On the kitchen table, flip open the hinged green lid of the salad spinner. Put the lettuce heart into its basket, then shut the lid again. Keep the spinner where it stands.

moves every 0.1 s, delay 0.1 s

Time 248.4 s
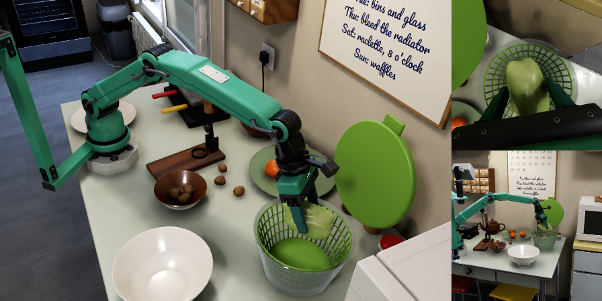C538 R547664394530593477453494412070

R500530500502500503500
R500539500503500503500
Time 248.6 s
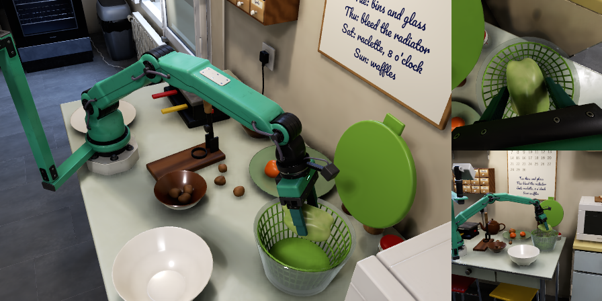C538 R547667394529593478453494412070

R500545499
R501549499501500502500
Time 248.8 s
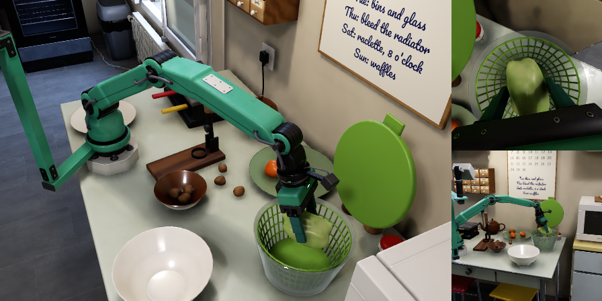C538 R547673394527594479453494412070

R501549499
R501547499
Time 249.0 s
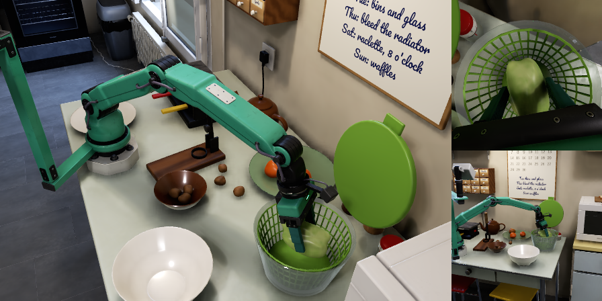C538 R547679394526594480453494412070

R500540500500500500500
R500532500
